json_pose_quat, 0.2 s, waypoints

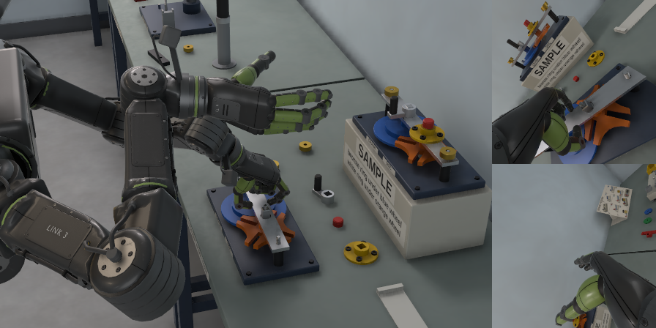R 489 -225 482, 90 44 4, 43 -88 -21, 96, tips 15 -12 123, 21 106 124, 4 106 125, -13 107 122, -28 104 102. L 511 43 60, 0 15 -99, -100 1 0, 18, tips 18 -24 107, 18 -68 108, 6 -45 63, -10 -43 56, -22 -42 51. Base. Camera 143 -1241 1027, 22 81 -54, 96 -26 -1
{"right": {"position": [0.489, -0.225, 0.482], "rotation": [0.236, -0.689, -0.082, -0.680], "gripper": 0.096, "thumb": [0.015, -0.012, 0.123], "index": [0.021, 0.106, 0.124], "middle": [0.004, 0.106, 0.125], "ring": [-0.013, 0.107, 0.122], "little": [-0.028, 0.104, 0.102]}, "left": {"position": [0.511, 0.043, 0.060], "rotation": [0.053, -0.702, 0.708, 0.051], "gripper": 0.018, "thumb": [0.018, -0.024, 0.107], "index": [0.018, -0.068, 0.108], "middle": [0.006, -0.045, 0.063], "ring": [-0.010, -0.043, 0.056], "little": [-0.022, -0.042, 0.051]}, "base": [0.000, 0.000, 0.000]}

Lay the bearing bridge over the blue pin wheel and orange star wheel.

{"right": {"rotation": [0.236, -0.689, -0.083, -0.680]}, "left": {"position": [0.511, 0.043, 0.055], "gripper": 0.002, "thumb": [0.019, -0.039, 0.101], "index": [0.020, -0.053, 0.101], "little": [-0.021, -0.042, 0.051]}}
